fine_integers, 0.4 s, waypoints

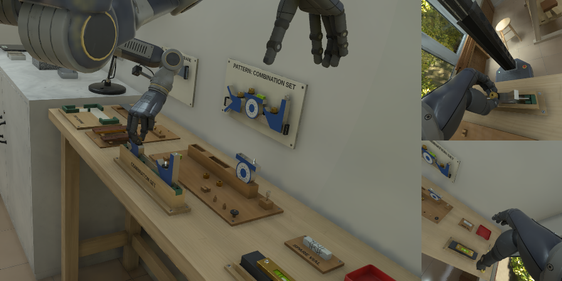R 411 -320 442, 0 0 -100, 100 0 0, 96, tips 15 -12 123, 21 106 124, 4 106 125, -13 107 122, -28 104 102. L 413 225 102, 1 -1 -100, 89 46 0, 10, tips 15 -35 123, 23 -61 125, 6 -61 125, -10 -43 56, -22 -42 51. Base. Camera -96 -798 534, 56 75 -34, 82 -56 12
41091,-32019,44182,-22216,-22210,47,9600,1496,-1205,12306,2111,10566,12424,395,10633,12532,-1254,10669,12162,-2813,10436,10222,41329,22474,10157,16219,26807,-59,1033,1528,-3523,12343,2304,-6056,12503,572,-6057,12472,-1029,-4285,5609,-2208,-4206,5081,0,0,0

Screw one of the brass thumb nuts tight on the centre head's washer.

41080,-32108,44160,-22209,-22207,55,9600,1492,-1200,12307,2112,10562,12425,393,10631,12533,-1256,10666,12164,-2814,10435,10224,41311,22274,10211,23966,20296,-34,0,1530,-4372,12077,2244,-5711,12382,551,-5645,12283,-1042,-4308,5610,-2166,-4209,5065,-1,1,0
